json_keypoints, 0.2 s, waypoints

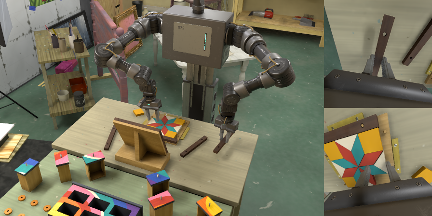R 375 -118 869, 0 15 -99, 0 -99 -15, 44. L 411 299 885, 0 0 -100, -17 -98 0, 22. Base. Camera 1756 539 1948, -77 -33 -55, -40 91 1
{"right": {"points": [374.1, -137.0, 987.2, 374.5, -86.6, 873.6, 374.6, -150.3, 863.6]}, "left": {"points": [410.7, 299.3, 1004.6, 407.2, 278.9, 884.6, 414.5, 320.0, 884.6]}, "base": [0.0, 0.0, 0.000]}

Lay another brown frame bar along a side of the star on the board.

{"right": {"points": [363.3, -154.0, 1003.9, 367.0, -97.5, 890.3, 358.9, -178.9, 879.5]}, "left": {"points": [396.1, 222.6, 1007.6, 393.7, 204.9, 887.6, 398.1, 240.3, 887.6]}}
